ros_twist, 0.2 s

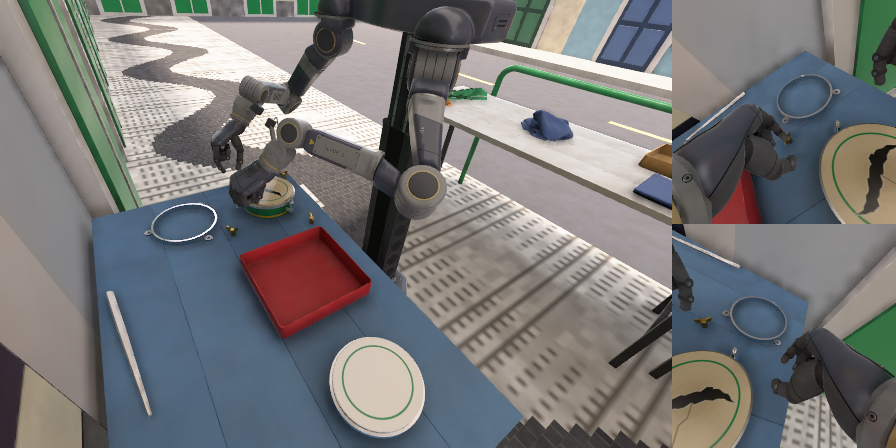R 483 -133 98, 2 22 -97, 100 -5 1, 15, tips 15 27 124, 15 70 125, 6 43 72, -10 40 64, -21 39 58. L 499 57 98, -3 -22 -97, -99 14 -1, 15, tips 16 -26 124, 15 -68 125, 6 -43 74, -10 -40 66, -21 -39 59. Base. Camera 690 717 577, -46 -62 -64, -84 54 7

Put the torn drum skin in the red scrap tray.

right_twist: {linear: {x: -0.214, y: 0.010, z: 0.004}, angular: {x: -0.05, y: -0.02, z: 0.04}}
right_gripper: {position: 0.015}
right_thumb: {thumb_x: 0.000, thumb_y: 0.000, thumb_z: 0.000}
right_index: {index_x: 0.000, index_y: 0.000, index_z: 0.000}
right_middle: {middle_x: 0.000, middle_y: 0.000, middle_z: 0.000}
right_ring: {ring_x: 0.000, ring_y: 0.000, ring_z: 0.000}
right_little: {little_x: 0.000, little_y: 0.000, little_z: 0.000}
left_twist: {linear: {x: -0.215, y: 0.010, z: 0.004}, angular: {x: 0.08, y: -0.02, z: 0.02}}
left_gripper: {position: 0.015}
left_thumb: {thumb_x: 0.000, thumb_y: 0.000, thumb_z: 0.000}
left_index: {index_x: 0.000, index_y: 0.000, index_z: 0.000}
left_middle: {middle_x: 0.000, middle_y: 0.000, middle_z: 0.000}
left_ring: {ring_x: 0.000, ring_y: 0.000, ring_z: 0.000}
left_little: {little_x: 0.000, little_y: 0.000, little_z: 0.000}
cmd_vel: {linear: {x: 0.000, y: 0.000}, angular: {z: 0.00}}
